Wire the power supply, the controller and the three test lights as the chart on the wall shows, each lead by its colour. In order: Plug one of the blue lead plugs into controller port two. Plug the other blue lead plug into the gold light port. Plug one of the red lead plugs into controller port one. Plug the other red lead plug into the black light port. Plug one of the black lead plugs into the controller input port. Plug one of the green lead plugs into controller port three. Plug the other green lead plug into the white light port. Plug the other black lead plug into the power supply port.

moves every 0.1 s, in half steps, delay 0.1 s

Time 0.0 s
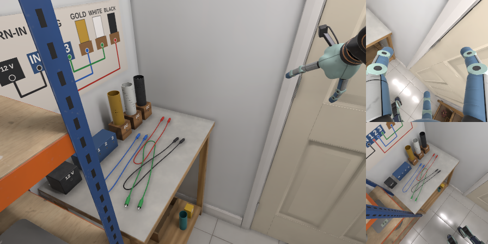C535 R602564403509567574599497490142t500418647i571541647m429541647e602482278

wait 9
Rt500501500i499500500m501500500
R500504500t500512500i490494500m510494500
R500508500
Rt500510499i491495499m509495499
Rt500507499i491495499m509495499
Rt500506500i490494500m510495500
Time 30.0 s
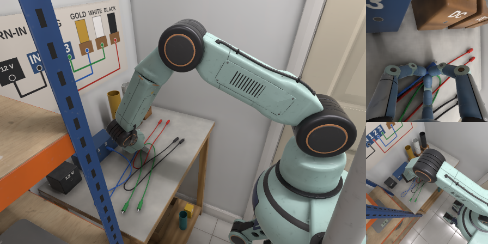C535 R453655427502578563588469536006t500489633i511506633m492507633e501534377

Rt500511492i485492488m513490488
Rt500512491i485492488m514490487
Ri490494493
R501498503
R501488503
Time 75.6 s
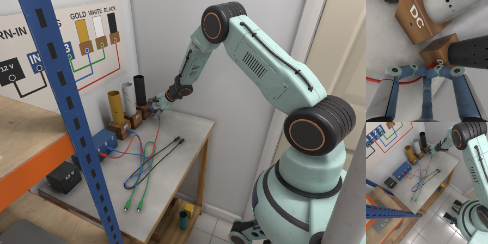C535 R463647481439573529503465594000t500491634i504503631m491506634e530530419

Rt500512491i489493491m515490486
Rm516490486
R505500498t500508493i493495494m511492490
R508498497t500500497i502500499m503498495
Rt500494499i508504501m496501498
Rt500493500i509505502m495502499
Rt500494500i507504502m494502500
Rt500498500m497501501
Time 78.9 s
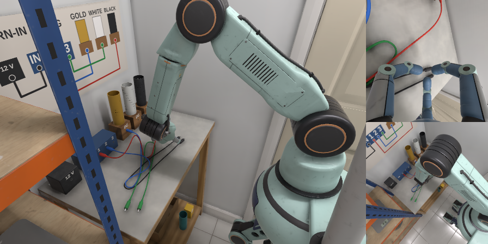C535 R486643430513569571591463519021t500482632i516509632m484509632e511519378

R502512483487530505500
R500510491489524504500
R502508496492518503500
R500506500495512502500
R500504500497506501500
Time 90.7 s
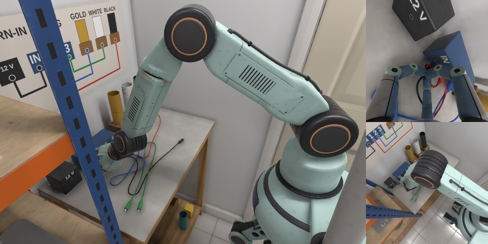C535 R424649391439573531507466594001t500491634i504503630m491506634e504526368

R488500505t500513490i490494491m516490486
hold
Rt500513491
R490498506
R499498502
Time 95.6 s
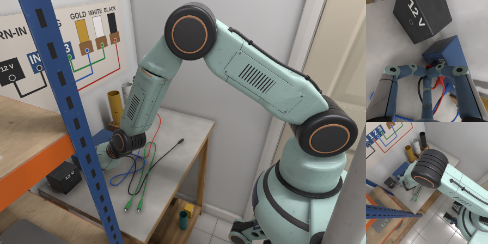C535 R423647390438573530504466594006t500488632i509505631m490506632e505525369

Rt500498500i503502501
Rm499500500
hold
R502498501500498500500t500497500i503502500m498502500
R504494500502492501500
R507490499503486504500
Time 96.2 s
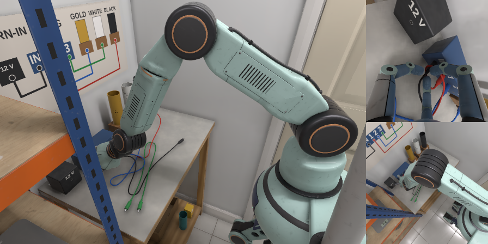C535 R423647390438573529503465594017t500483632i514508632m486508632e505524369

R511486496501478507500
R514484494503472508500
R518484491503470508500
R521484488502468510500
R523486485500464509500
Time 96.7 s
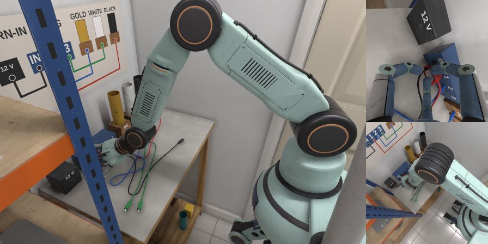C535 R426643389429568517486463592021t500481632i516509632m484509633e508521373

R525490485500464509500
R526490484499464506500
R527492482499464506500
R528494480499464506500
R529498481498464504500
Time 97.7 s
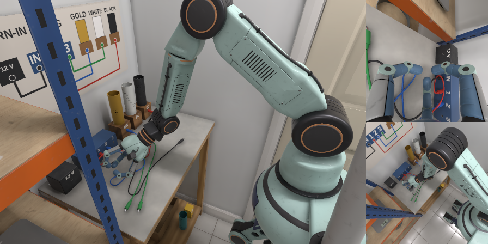C535 R441639377428561466436460565021t500481633i516509632m484509633e514518386

R526506479501464498500
R525506481502464496500
R526506479504464495500
R523508480504464495500
R520510481505464494500
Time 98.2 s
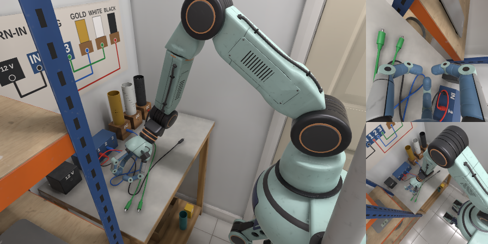C535 R449641369446563444416461536021t500481633i516509632m484509633e514520389

R519510485507466495500
R517510484507466495500
R514510485510466494500
R512510488512466495500
R510512489512466495500
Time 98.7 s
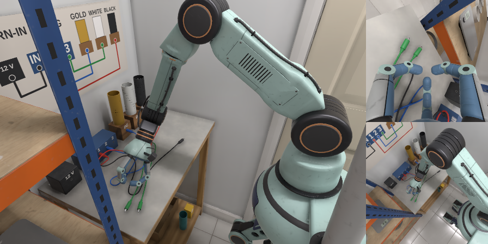C535 R454643365468569436407463507021t500481633i516509632m484509633e513522388

R506512492511466496500
R504510495511470496500
R503508499508476497500
R501506498505484498500
R499506497505488498500
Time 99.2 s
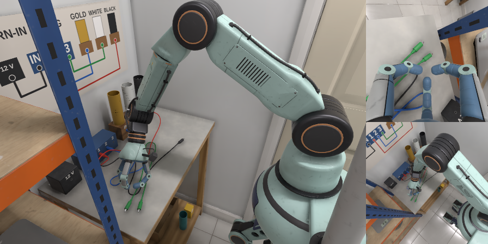C535 R457646364489576436408467477021t500481632i516509632m484509633e509525386

hold
R500502500502498501500
hold
hold
hold
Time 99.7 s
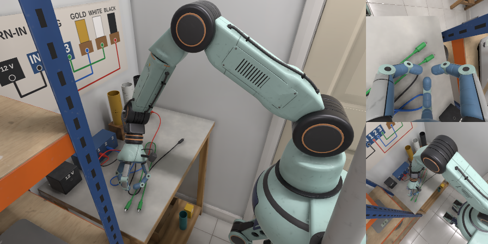C535 R457647363493578438410468471021t500481632i516509632m484509633e509526385

R502504483498492499500
R502510468498486499500
R501518470500486500500
R500522478500486500500
R502524487
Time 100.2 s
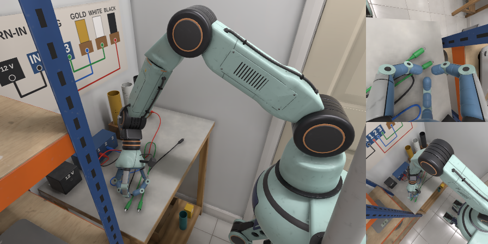C535 R458650358499578437413468463021t500481632i516509632m484509633e506528382

R501524494
R500522496
R499520497
hold
R498510499t500505501i496497500m504497500
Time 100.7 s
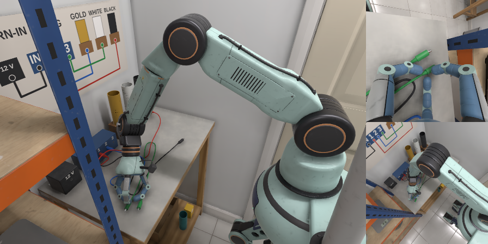C535 R458655356501578437413469461020t500482632i516509632m484510633e504532382

hold
Rt500505501i496498500m504497500
Rt500505500i496498500m504497500
Rt500505500i496498500m504497500
Rt500505500i496497500m504497500
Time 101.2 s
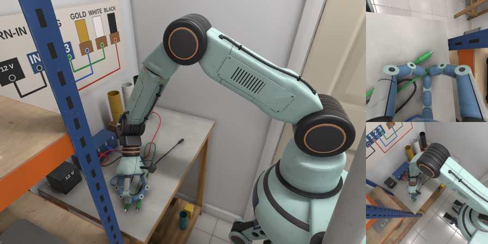C535 R458655357501578438413470461007t500489632i510506633m490506633e504532382

Rt500505500i500499500m500499500
Rt500504497i495497496m505496496
R497504496t500504496i494496496m506496495
R497494496t500504496i493496496m507495495
R499484497t500505497m507495495
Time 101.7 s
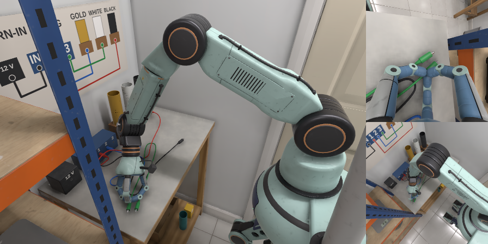C535 R458655356501578437413469461002t500490632i506503630m492506633e504532382

R500472500i495498498m508495495
R500470500t500506497i495497497m508494494
R502476501t500506496i494497496m509494493
R500484500t500507495i493496495m510493492
Rt500508495m511493491
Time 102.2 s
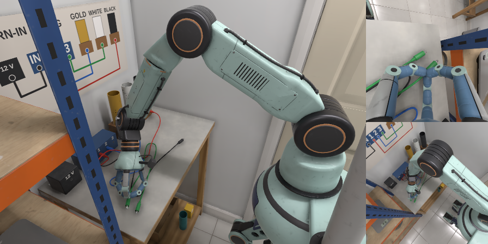C535 R458648356500578437414468461001t500490633i505503630m492506633e506527381

hold
hold
R502496501498506499500
R501494503494514499500
R502490505491522500500
R500488509490528502500
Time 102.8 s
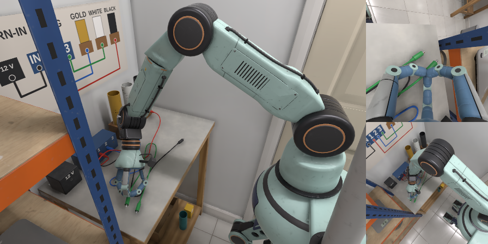C535 R458648356497576435412468466001t500491633i505503630m492506633e507527382

R500488513490530502500
R500488518488532503500
R499486524489534504500
R500486527489532504500
R500488531489534504500
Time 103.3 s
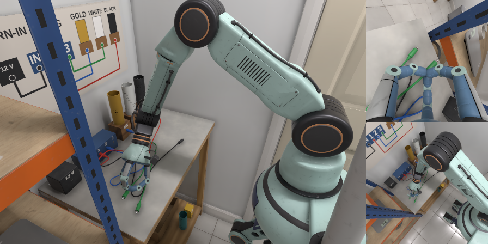C535 R457643361474569432407464500001t500491633i505503630m492506633e512522388

R499488533491534505500
R498488537493534505500
R496490540494534504500
R497494543496534505500
R496494545496534505500
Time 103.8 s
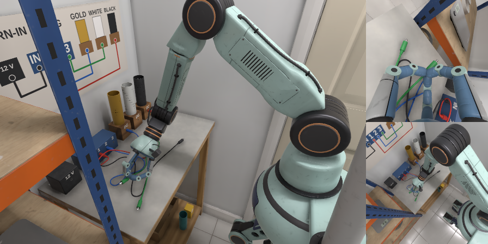C535 R456640370452563439412462529001t500491633i505503630m492506633e516520391

R495496547496536503500
R494498548499536502500
R492500547500534500500
R492502547500536500500
R492504547500536500500
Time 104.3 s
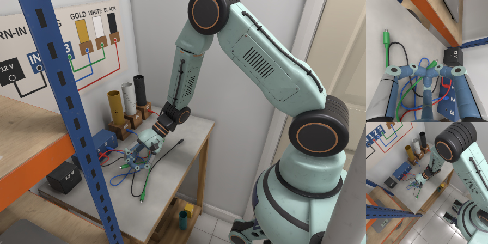C535 R454639384433561457427461557001t500491633i505503630m492506633e519518394

R492506547501534498500t500509494i492495494m512492490
R491508547502534496500t500508495m511492491
R490508544503536495500
R491510542504536493500t500509493i491495493m513491489
R490512539502534492500t500510493i489494492m514491488
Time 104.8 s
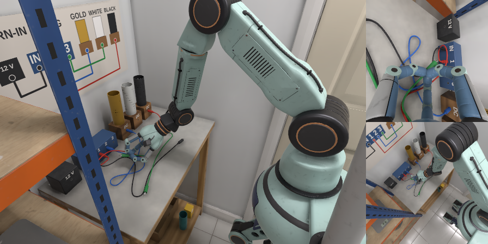C535 R451641398424563481449462577001t500491633i505503631m492506634e520518394

R488512539502534492500t500511491i488493490m515490486
R487510536502534492500
R488510530501534489500
R489510528499534488500
R486510524499534488500
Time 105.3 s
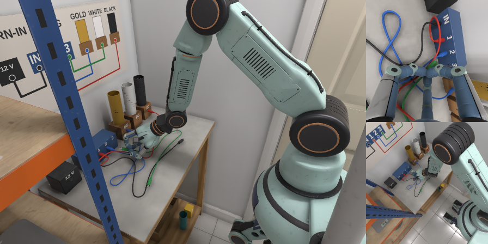C535 R448645409428569506473465589001t500491633i505503631m492506634e518518391

R486510520499534488500
R487506514498530490500
R491504509497524492500
R493504505498518495500t500510493i490494493m513491489
R495502502498512495500t500508494i492495494m511492490
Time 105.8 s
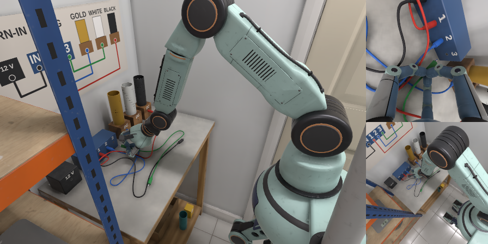C535 R445647414439576523496468595000t500491633i505503631m492506634e515518386

R497500501499508497500
hold
Rt500509494
hold
hold
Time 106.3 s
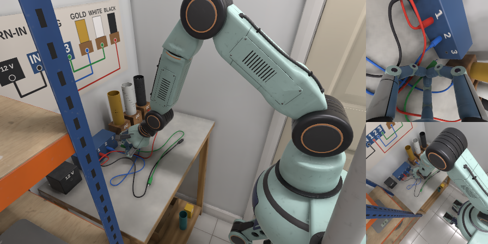C535 R445648415442577526502469595001t500491633i505503631m492506634e514518385

R488500507501502498500
R475500515502504501500
R472500515504504502500
R475498515502504501500
R480498510
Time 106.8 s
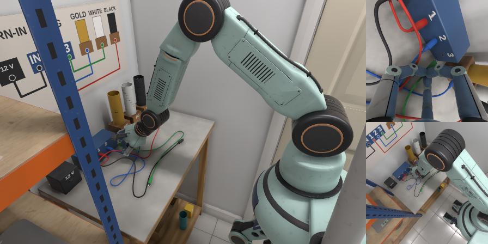C535 R441648417443577529504468595001t500491633i505503631m492506634e513520385

R485500508
R488500505502500501500
R488500505
R486498506
R482498509t500510493i491495493m513491489
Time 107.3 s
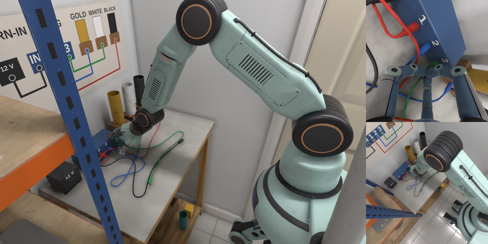C535 R437648419443577530505467594001t500491633i505503631m492506634e512522385

R480498508t500511492i490494492m514491488
R480498510t500512491i489493491m516490486
Ri489494491
hold
R495502502
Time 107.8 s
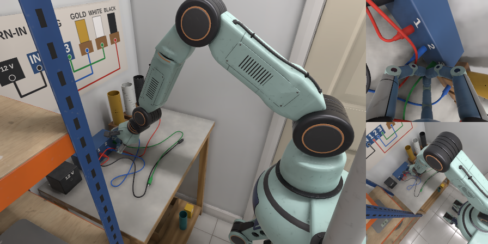C535 R435647420443577529505467594000t500490633i504502630m491505634e511523385

R500502500
R503502499
R505502498
Rt500511492i491495493m514492488
Rt500510493i492495494m513492490
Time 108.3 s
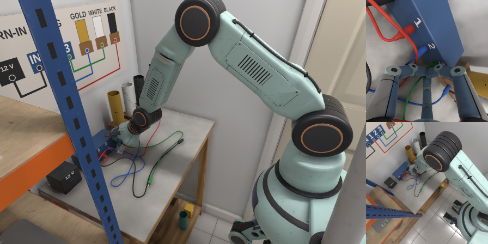C535 R435647420443576530505467594000t500491633i505503630m492505634e511522385

Rt500511492i490494492m514491488
Ri489494491m515490486
R503500499t500512491i488493491
R505498498t500508494i493496494m511493490
R508498497t500500497i501501499m502498495
Rt500494499i508504501m495501498
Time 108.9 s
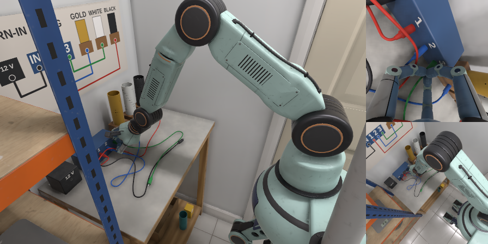C535 R436647420443576530505467594000t500491633i505503631m492506634e511522385

R504498497t500493500i508505502m494502499
hold
Rt500497500
Rt500498500
Rt500495500i503502500m497502500
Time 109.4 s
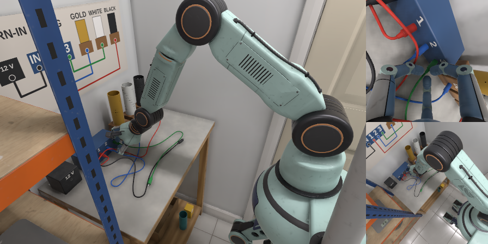C535 R436647420443576530505467594015t500484632i513508632m487508632e512522385

R503494499501494503500
R508490497502486505500t500496500i502501500m498501500
R514486494503478508500
R518482491504472511500t500500501
R524482487505466513500t500502500
